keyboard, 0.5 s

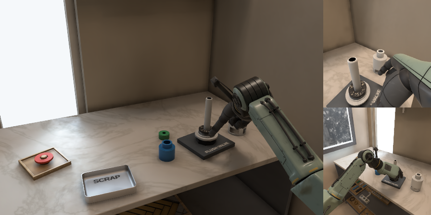R 207 450 855, -38 85 36, 69 0 73, 68, tips 19 -3 149, 20 115 150, 8 52 90, -13 48 80. Base. Camera 550, 0 41 91, 100 -1 0

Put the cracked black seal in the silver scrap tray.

> a37 f27 w34 x26 thumb 0 18 0 index 0 -18 0
